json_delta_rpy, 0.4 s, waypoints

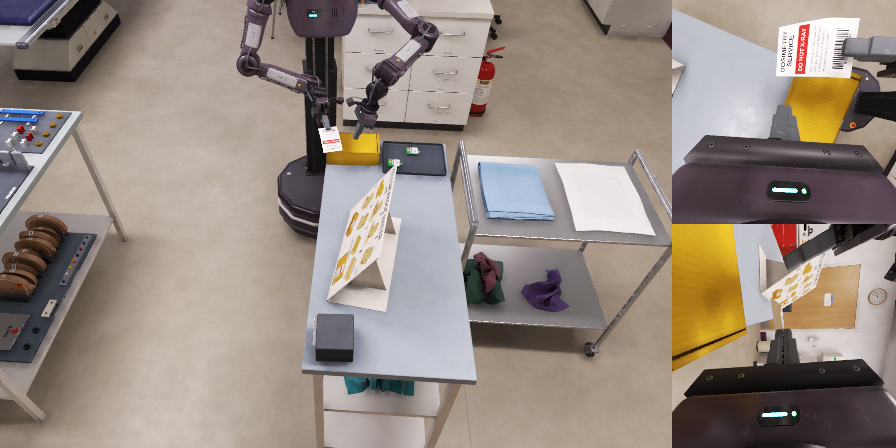R 467 -12 966, 98 12 -14, 14 3 99, 0. L 538 93 975, 4 -34 -94, -99 -12 0, 0. Base. Camera 2117 -160 2181, -68 8 -73, 10 99 1

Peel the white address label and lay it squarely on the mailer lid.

{"right": {"position": {"x": -0.1, "y": -0.5, "z": 0.1}, "rotation": {"roll": 0.1, "pitch": 0.0, "yaw": 0.0}}, "left": {"position": {"x": -0.1, "y": -0.5, "z": 0.2}, "rotation": {"roll": 0.1, "pitch": 0.0, "yaw": 0.0}}, "base": {"forward": -16.6, "left": 81.2, "turn_left": -5.8}}
